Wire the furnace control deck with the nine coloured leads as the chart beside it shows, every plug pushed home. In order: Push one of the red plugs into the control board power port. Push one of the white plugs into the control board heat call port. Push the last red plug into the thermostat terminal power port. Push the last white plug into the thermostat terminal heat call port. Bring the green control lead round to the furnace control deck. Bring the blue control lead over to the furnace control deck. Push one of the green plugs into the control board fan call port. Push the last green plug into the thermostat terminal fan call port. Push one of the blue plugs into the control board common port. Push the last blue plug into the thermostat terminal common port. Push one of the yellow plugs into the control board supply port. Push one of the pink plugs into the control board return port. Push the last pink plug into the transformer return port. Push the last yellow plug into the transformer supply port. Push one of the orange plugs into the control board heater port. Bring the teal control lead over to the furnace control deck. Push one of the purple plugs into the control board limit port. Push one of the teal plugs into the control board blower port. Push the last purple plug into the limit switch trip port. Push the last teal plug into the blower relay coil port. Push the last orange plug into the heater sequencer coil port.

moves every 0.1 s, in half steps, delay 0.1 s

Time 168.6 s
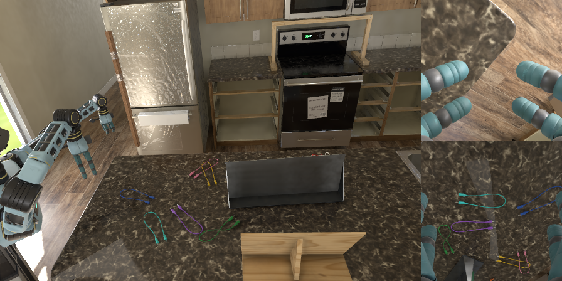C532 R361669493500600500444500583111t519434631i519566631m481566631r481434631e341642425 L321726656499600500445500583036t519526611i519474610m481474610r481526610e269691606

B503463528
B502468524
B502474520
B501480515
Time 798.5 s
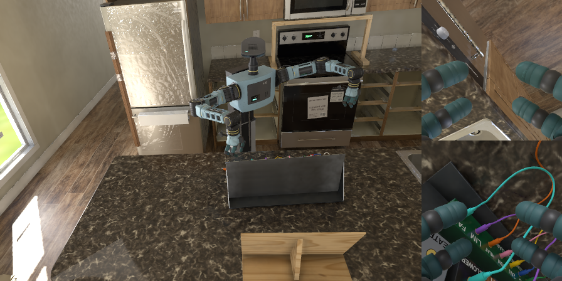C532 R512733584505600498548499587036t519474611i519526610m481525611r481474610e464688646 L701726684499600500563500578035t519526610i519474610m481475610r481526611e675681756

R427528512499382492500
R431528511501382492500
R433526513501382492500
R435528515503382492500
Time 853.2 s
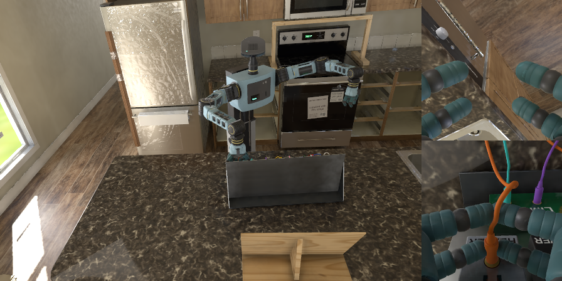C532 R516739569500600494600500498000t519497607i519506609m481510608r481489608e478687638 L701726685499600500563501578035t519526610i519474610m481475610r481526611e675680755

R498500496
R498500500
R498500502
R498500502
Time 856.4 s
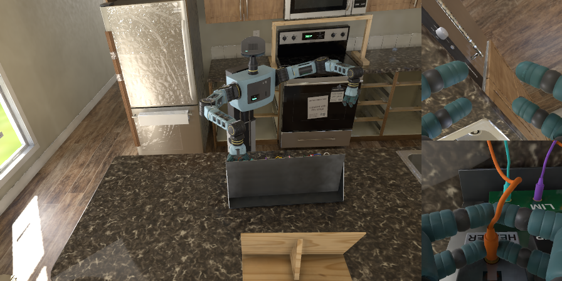C532 R516739568500600493600500498000t519497607i519506609m481510608r481489608e479687637 L701726685499600499563501578035t519526610i519474610m481475610r481526611e675680755

R498500500
R498500504
hold
hold
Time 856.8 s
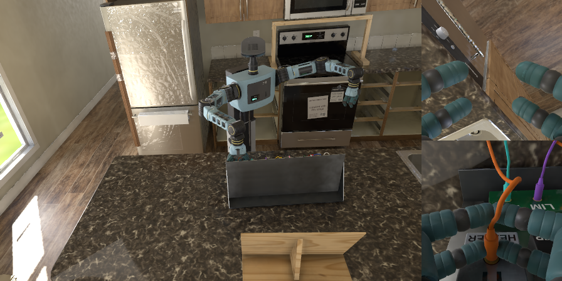C532 R516739568500600493600500498000t519497607i519506609m481510608r481489608e478687638 L701726684499600500563500578035t519526610i519474610m481475610r481526611e675680755

hold
hold
R498500498
R498500496
R497500492
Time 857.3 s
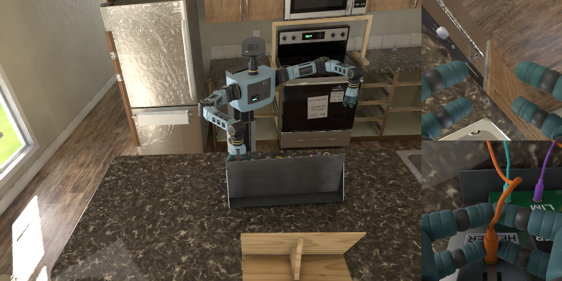C532 R516739568500600494600500498000t519497607i519506609m481510608r481489608e477687638 L701726684500600500563500578035t519526610i519474610m481475610r481526611e675680756

R497500488
hold
hold
R498500496
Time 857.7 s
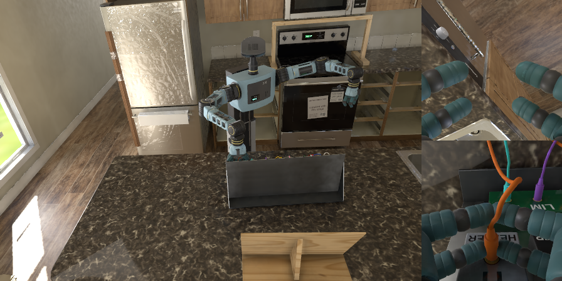C532 R516739568500600494600500498000t519497607i519506609m481510608r481489608e478687638 L701726685499600500563501578035t519526610i519474610m481475610r481526611e675680756

R496500500
R497500506
R497500510
hold
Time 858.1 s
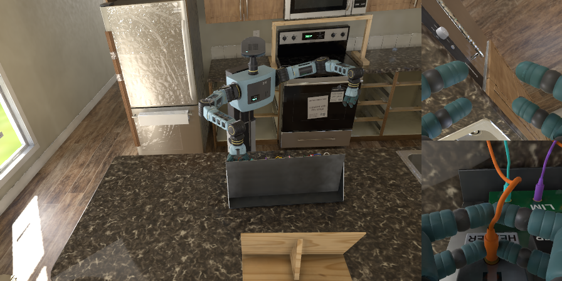C532 R516739568500600493600500498000t519497607i519506609m481510608r481489608e477687638 L701726684499600500563500578035t519526610i519474610m481475610r481526611e675680755

hold
hold
hold
hold
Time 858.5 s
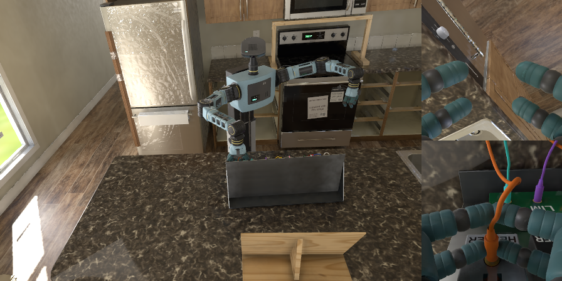C532 R516739569500600494600500498000t519497607i519506609m481510608r481489608e476687638 L701726684500600500563500578035t519526610i519474610m481475610r481526611e675680756

hold
hold
R498500502
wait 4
R498500500t500510491i500483482m500483484r500517485
R498500498t500500497i500494492m500492493r500508493
Rt500489501i500508499m500504500r500496500
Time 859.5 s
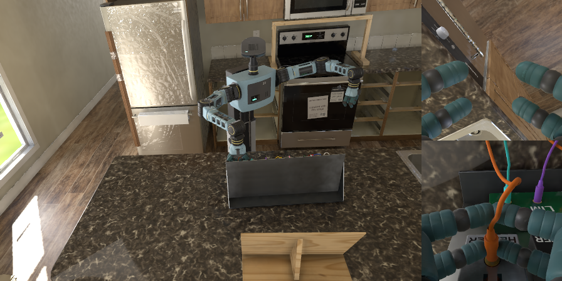C532 R516739569500600494600500498000t519496607i519506609m481510608r481489608e476687638 L701726684499600500563500578035t519526610i519474610m481475610r481526611e675680756

R498500498t500487501i500514500m500509501r500491501
Rt500486502i500515501m500509501r500491502
R498500502t500492501i500511501m500508501r500493502
R499498512i500504501m500503501r500497501
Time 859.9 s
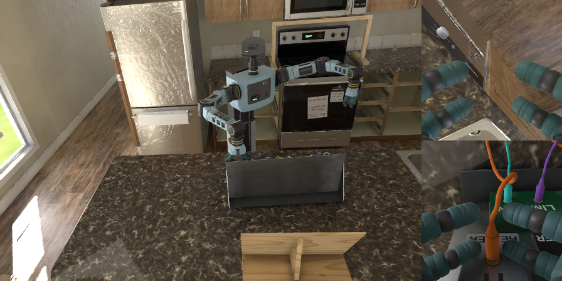C532 R516739568500600494600500498019t519482609i519518609m481518609r481482609e477687638 L701726684499600500563500578035t519526610i519474610m481475610r481526611e675680756

R498496524
R499496532i500499500m500499500
R497496532
R498498524
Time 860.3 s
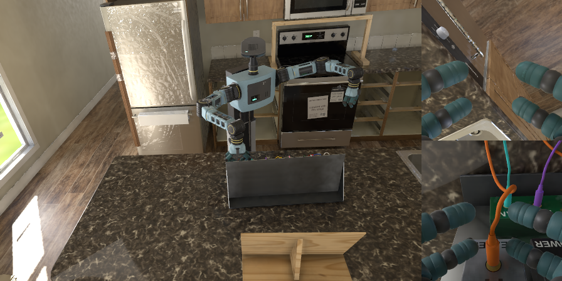C532 R516739571500600494600500498023t519480609i519520609m481520609r481480609e475687639 L701726684499600500563500578035t519526610i519474610m481475610r481526611e675680756

hold
hold
hold
hold
Rt500505500i500495500m500495500r500505500
